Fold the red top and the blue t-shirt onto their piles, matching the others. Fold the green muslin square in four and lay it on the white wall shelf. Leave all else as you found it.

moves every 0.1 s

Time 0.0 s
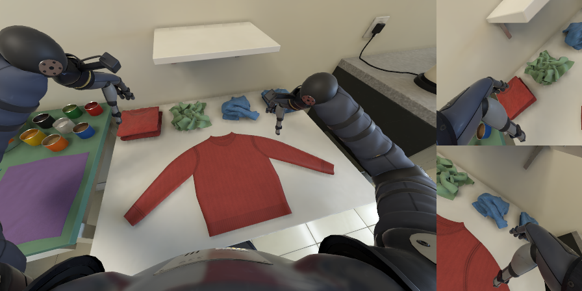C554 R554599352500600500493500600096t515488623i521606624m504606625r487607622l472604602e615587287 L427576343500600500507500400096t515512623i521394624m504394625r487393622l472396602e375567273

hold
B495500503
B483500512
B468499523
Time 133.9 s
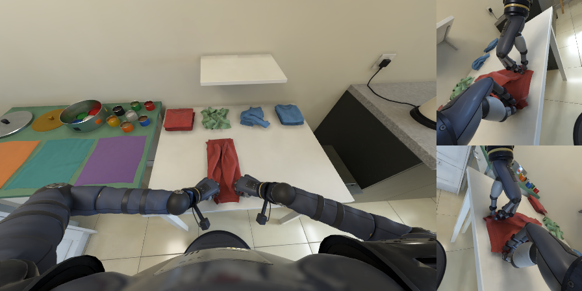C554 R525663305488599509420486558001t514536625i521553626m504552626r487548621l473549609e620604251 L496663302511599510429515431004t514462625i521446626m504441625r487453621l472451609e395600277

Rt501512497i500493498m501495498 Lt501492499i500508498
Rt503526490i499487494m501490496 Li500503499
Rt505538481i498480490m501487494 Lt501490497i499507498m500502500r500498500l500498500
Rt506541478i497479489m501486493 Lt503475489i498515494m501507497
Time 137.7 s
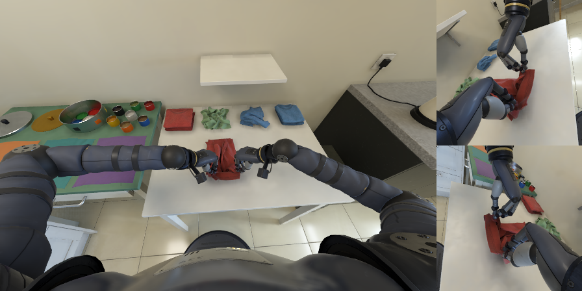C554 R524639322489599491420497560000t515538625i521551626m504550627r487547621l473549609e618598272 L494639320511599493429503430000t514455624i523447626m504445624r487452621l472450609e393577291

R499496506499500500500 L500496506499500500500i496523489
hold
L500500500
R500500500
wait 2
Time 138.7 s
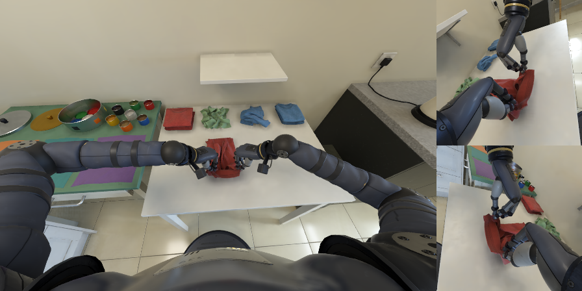C554 R524637323489599491420497560000t515538625i521551626m504550627r487547621l473549609e617598274 L495637321512599492429503430000t513455624i522447626m504445624r487452621l472450609e393574293

Re501509504 Le498505502
Re501511505 Le498506502
Re501513506 L500499500e498507502
Re500514506 Le498508502
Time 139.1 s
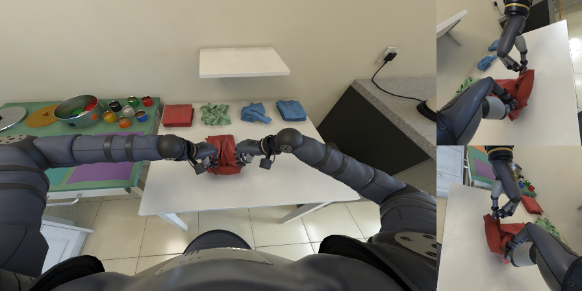C554 R524629323489599491420497560000t515538625i521551626m504550627r487547621l473549609e617594276 L495629321512599493429503430000t513455624i522447626m504445624r487452621l472450609e393569293

Re500514507 Le498508502
Re500514507 Le498508502
Re500514507 Le499508502
Re499513507 L500500500e499508501
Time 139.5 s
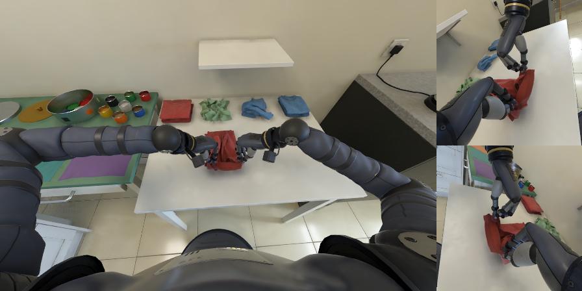C554 R524620323489599491420497560000t515538625i521551626m504550627r487547621l473549609e618592278 L494620321511599493429503430000t513455624i522447626m504445624r487452621l472450609e392564294

Re499512506 L500500500e499507501
R500500500e499510506 Le499506501
Re499508505 Le500505501
hold
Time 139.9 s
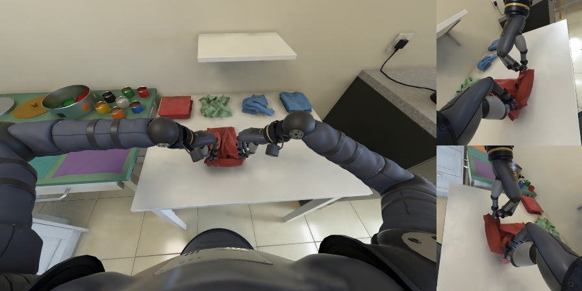C554 R524614324490599491420497560000t515538625i521551626m504550627r487547621l473549609e618590281 L494614321511599493429503430000t513455624i522447626m504445624r487452621l472450609e392561294

Re499503502 L500500500e500502500
hold
hold
R500500500
hold
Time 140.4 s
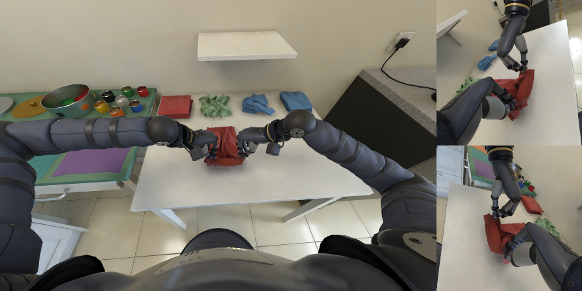C554 R524613323489599491420497560000t515538625i521551626m504550627r487547621l473549609e617590281 L494613321511599493429503430000t513455624i522447626m504445624r487452621l472450609e392560294

hold
hold
R500498504499500499500 L500499504499500500500
R500496509497500499500 L500496509497500500500
R499494515495500500500 L499493515495500500500
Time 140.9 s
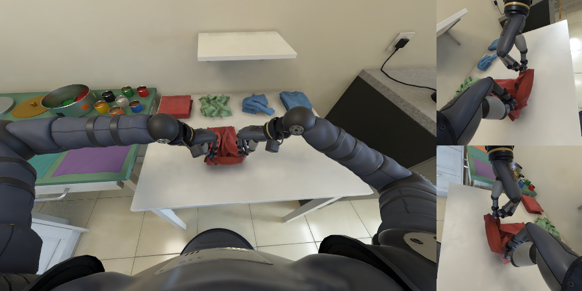C554 R524613325490599489420499560000t515538625i521551626m504550627r487547621l473549609e616590283 L494613323511599491429501430000t513455624i522447626m504445624r487452621l472450609e392560295

R499493520494500500500 L498492520494500500500
R498492523493500499500 L498492523493500499500
R498493524492500499500 L498493524492500499500
R498495524492500499500 L498495525492500499500
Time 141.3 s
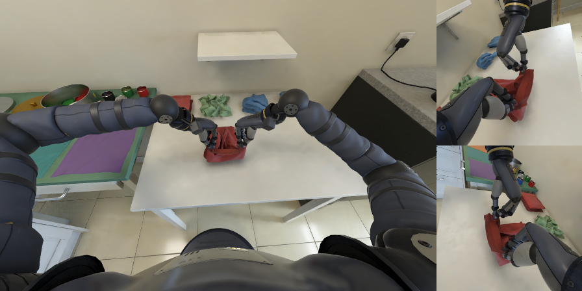C554 R523609334491597478420506560000t515539625i521551626m504550627r487547621l473549609e610589291 L494609332512597480429495430000t513455624i522447626m504445624r487452621l472450609e394557297

R498497524492500499500 L498497525492500500500
R498499525492500500500 L499500524492500499500
R498502525492500500500 L499502525492500499500
R498505525493500499500 L498505525492500500500e516503510
